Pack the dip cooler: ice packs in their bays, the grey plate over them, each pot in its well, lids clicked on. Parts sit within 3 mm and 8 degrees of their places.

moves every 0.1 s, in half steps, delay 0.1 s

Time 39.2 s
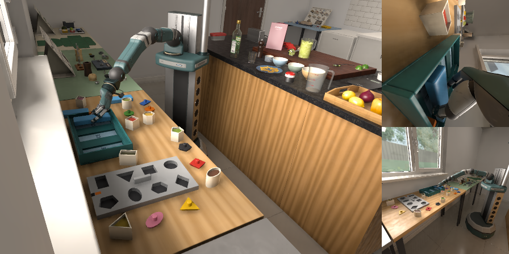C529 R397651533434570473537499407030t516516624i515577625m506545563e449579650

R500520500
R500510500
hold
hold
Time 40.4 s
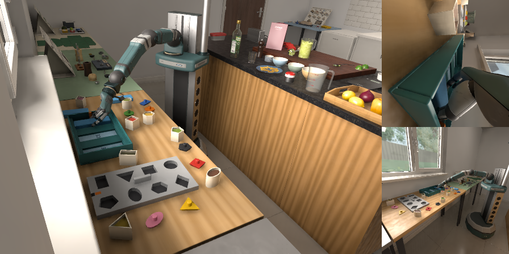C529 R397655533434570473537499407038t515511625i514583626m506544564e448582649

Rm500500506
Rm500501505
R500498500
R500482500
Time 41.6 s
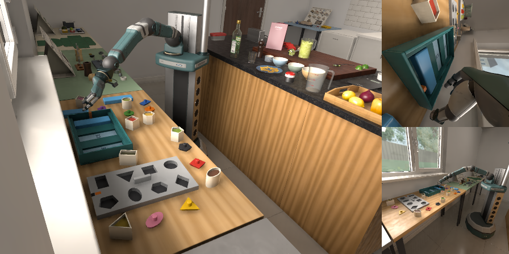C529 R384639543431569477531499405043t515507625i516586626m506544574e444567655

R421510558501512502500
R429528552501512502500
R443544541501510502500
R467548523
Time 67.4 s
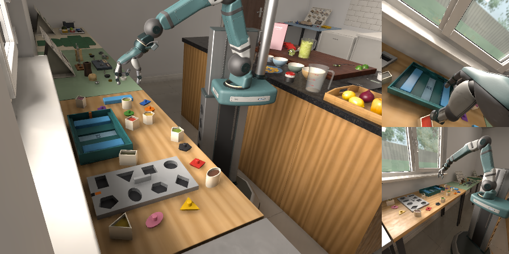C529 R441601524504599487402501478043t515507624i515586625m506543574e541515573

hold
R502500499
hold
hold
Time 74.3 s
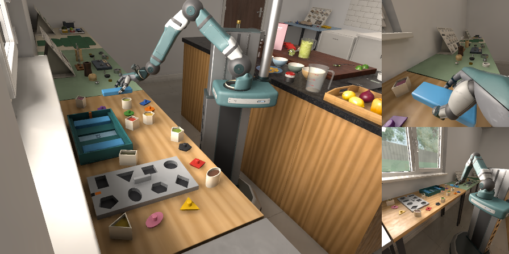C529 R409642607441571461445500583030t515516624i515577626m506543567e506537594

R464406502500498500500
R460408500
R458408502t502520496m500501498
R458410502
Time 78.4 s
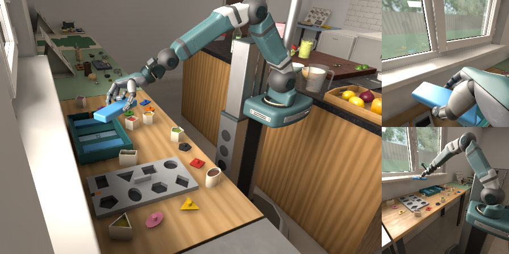C529 R444600461473571434407500538031t515515624i515576625m506544563e559527516

B547498437
R500500503 B553497429
B557496425
B560496422
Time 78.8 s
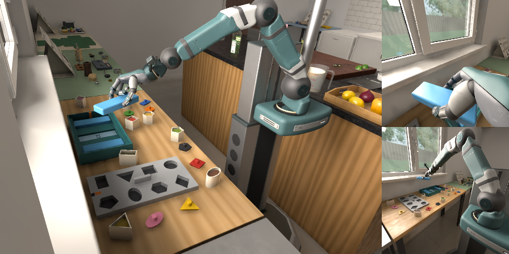C529 R442600473462571441416500554031t515515624i515576625m506544563e565527506

B560496423
B557496425
B553496430
B548497439
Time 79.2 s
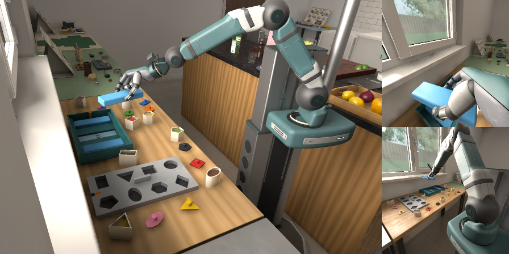C529 R443600488449571451430500572031t515515624i515576625m506544563e570527493

B540498450
B530498461
R500498503 B520499474
R500498503 B509499489
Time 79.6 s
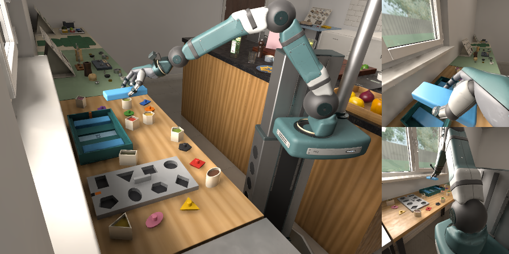C529 R445600497443571458441500581031t515515624i515576625m506544563e572527483

R500498497
hold
hold
hold
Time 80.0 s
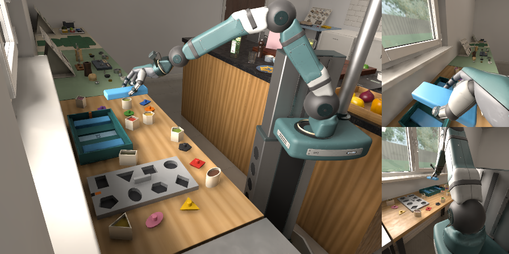C529 R446600498443571459442500581031t515515624i515576625m506544563e572526482

R488512504 B500500500
R473530511
R454552515500502500500
R441566518
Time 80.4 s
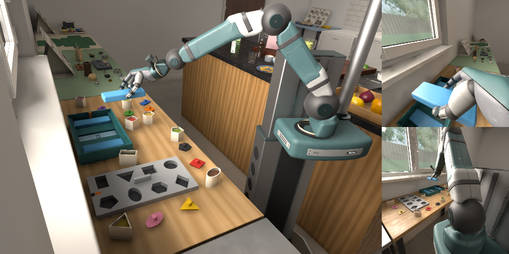C529 R442605499443571459442500581031t515515624i515576625m506544563e569529483

R435574520498502501500
R433574521
R431574522500502503500
R433576524
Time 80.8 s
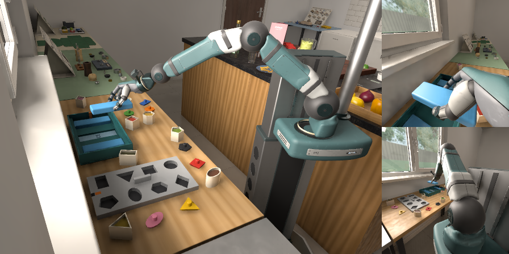C529 R427620503442571459443501582031t515515624i515576625m506544563e555544486

R437576523500502503500
R441574522
R453566518
R465556514
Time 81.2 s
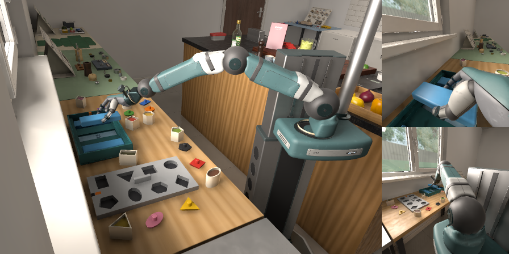C529 R414637507442570459443501582031t515515624i515576625m506544563e544565489

R480546510
R492536506
R498522504
hold
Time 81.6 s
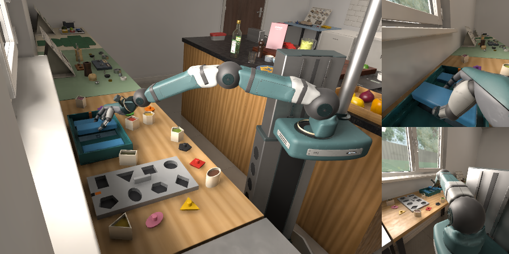C529 R410646508441570460444500583031t515515624i515576625m506544563e540579490

hold
hold
hold
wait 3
R498506501
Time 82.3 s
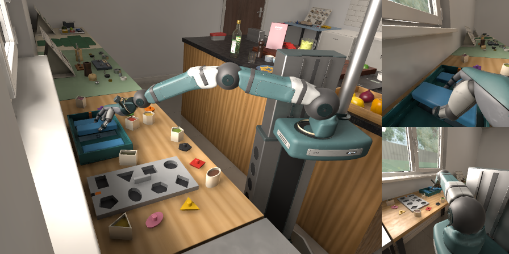C529 R410647509441570460444500583031t515515624i515576625m506544563e539580490

R497512502502500499500
R498514501
R500514500
R502518499500500500500
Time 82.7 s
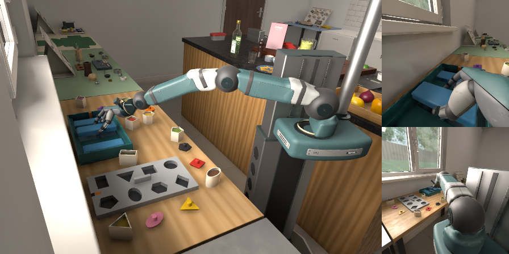C529 R409649509441570460443500582031t515515624i515576625m506544563e539582490

R500522500
R500522500
R500522500
R502522499
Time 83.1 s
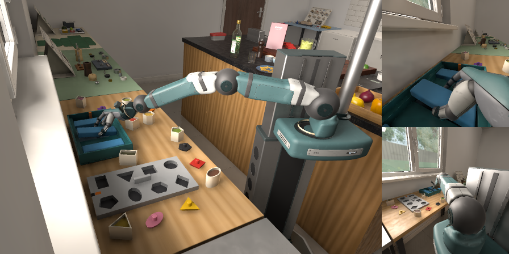C529 R409653509441570460443499582031t516514624i516576625m506544563e539586490

hold
Rt499521496i501481496m500501499
hold
R500516500
R500508500
R500498500
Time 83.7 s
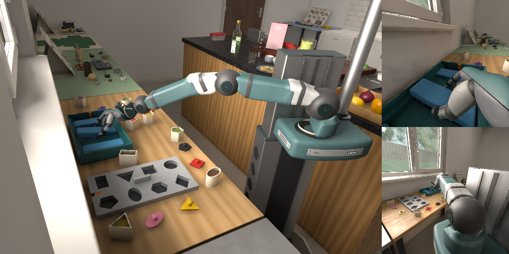C529 R409653509440570460443499582031t516514624i516576625m506545562e539586490

R500486500
R502476499
R502470499
R500472500
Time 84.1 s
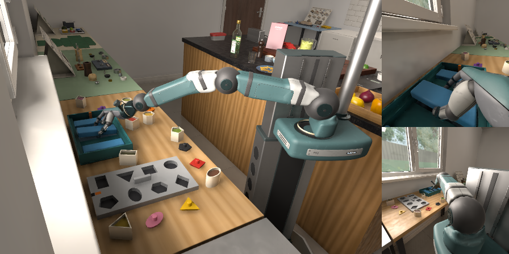C529 R409650509441570460443500582031t514515624i515576625m506545562e539583490

R500484500
hold
hold
hold
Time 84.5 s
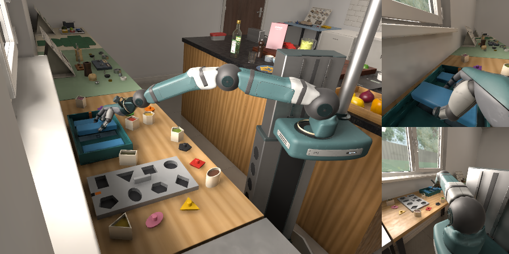C529 R409647509441570460443500582031t514515624i515576625m506545562e539581490

hold
hold
Rt503521497
hold
hold
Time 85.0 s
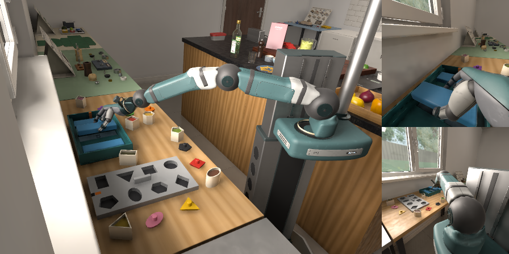C529 R409647509441570460443500582031t514514624i515576625m506545562e539581490

R501504502498502497500
R500508503495502494500
R498512501
R500514500
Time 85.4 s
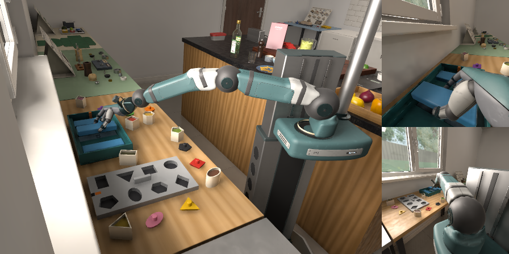C529 R409648509443571459444503583031t514515624i515576625m506545562e539583490

R502518499
R500522500
R500526500
R500522500
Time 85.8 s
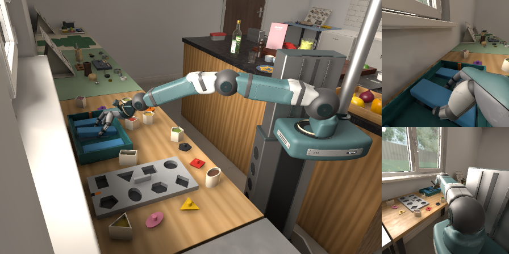C529 R409652509443571459444503583031t514514624i515576625m506545562e539586490

R503522500
hold
hold
hold
R500508500
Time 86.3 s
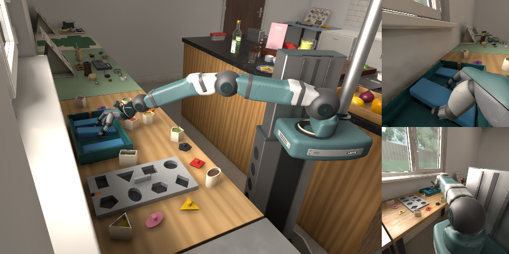C529 R409653509442571459444502583031t516514624i516575625m506545562e539587490

R500496500
R500486500
R500474500499500498500
R500468500
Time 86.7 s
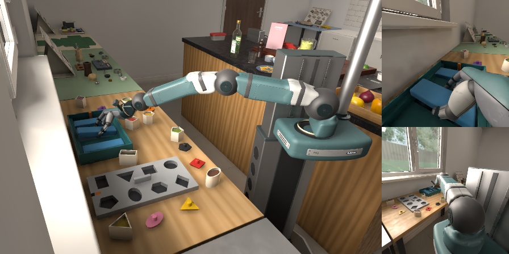C529 R409651509443571459444503583031t515514624i515576625m506545562e539586490

R502474499
R502486499
hold
hold
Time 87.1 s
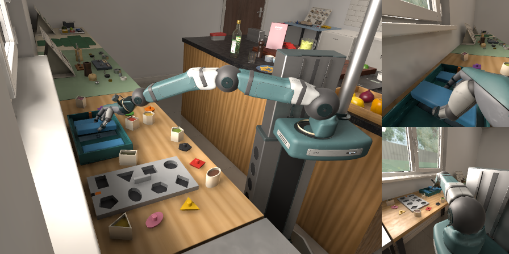C529 R409647509443571459444504583031t515514624i515576625m506545562e539582490

hold
hold
hold
hold
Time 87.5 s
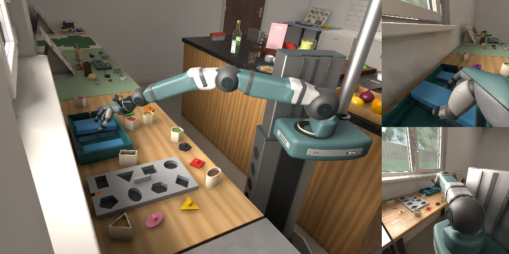C529 R409647509443571459444504583031t515514624i515576625m506545562e539582490

R501504502500498497500
R501508502502498493500
R500512500
R500512500
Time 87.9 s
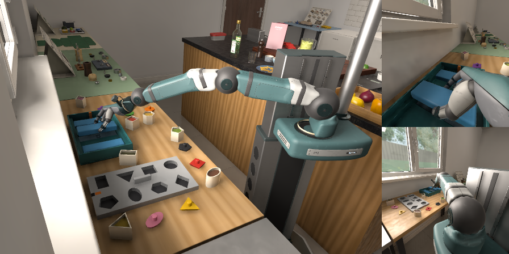C529 R409648509446573459444504582031t515514624i515576625m506545562e539584490

R500520500
R500522500
R500524500
R502522499
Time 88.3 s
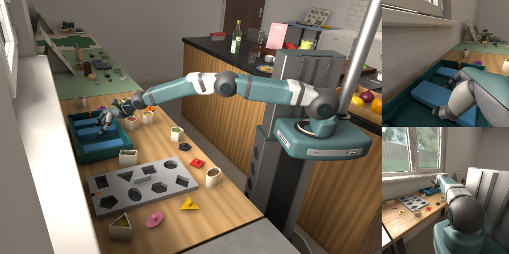C529 R409653509446573459444505582031t515514624i515576625m506545562e538588490

R500512500
hold
hold
R502506499t501516498i502486498
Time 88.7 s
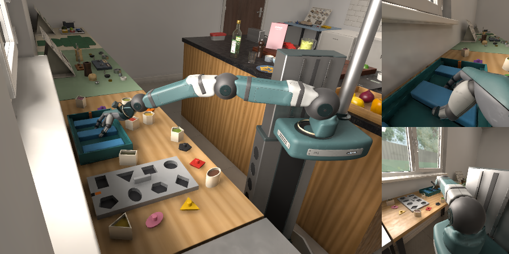C529 R409655509445573459444504582031t515514624i515576625m506545562e538590491

Rt500506500i500495500
Rt500499500i500501500
R499504498t500497500i499503500
Rt500496500i499506500
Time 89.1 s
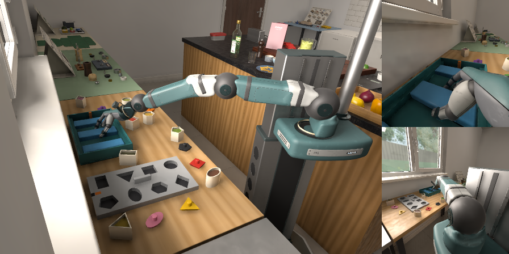C529 R410655509445573459444504582034t514511625i516576625m506545562e538589491

Rt501496500i499509500m500499505
Ri499510500m500499506
Rt501500500i499509500m500500506
Ri499507500m500500506
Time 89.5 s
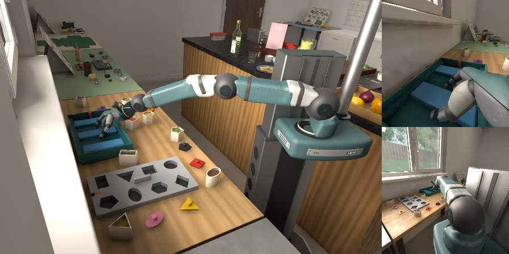C529 R409655509445573459444504582041t515508625i515583625m506544567e538590491

Rt500502500m500499505
R502502499m500499504
R502484499
R505464496500498497500
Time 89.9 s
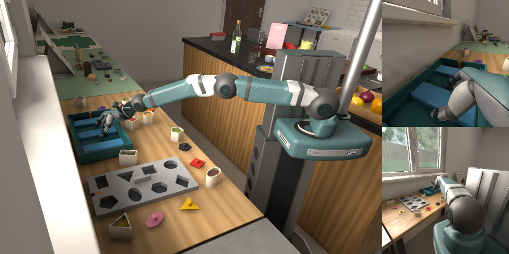C529 R410655509446573459444504582041t515509624i515588625m506544573e538589491

R527446479502494496500i500498500m500500501
R554444459505492494500i501496500
R574452446507488492500
R584466439507486490500
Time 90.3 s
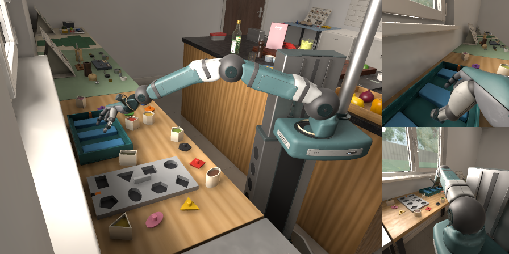C529 R417644504449576459440504580040t515510624i515586625m506544574e541572489

R586472435509484488500i500499500
R588474433509482488500
R586476432509482488500
R586476432509482488500
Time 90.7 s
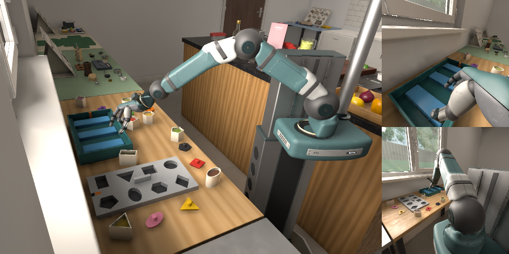C529 R436638490459581458432503573039t515510625i515585625m506544574e550550483

R586478432510480490500
R586476432510478490500
R584476431510478490500
R585476430510478490500
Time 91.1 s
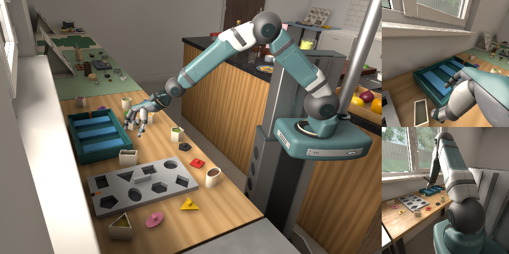C529 R455633477470587460422503563039t515510625i515584625m506544574e562535478

R585478430511476492500
R586476432511476492500
R585476430511474492500
R587476429511472494500
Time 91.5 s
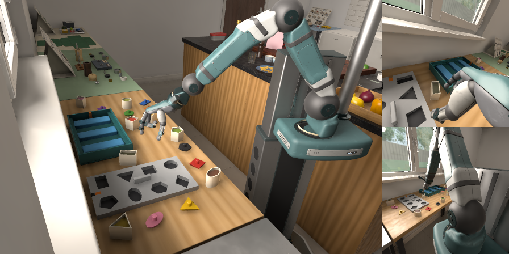C529 R473628463482591463413503549039t515510625i515584625m506544574e574525473

R587476429511472494500
R587476429511470494500
R587478429512468493500
R587478429512466496500
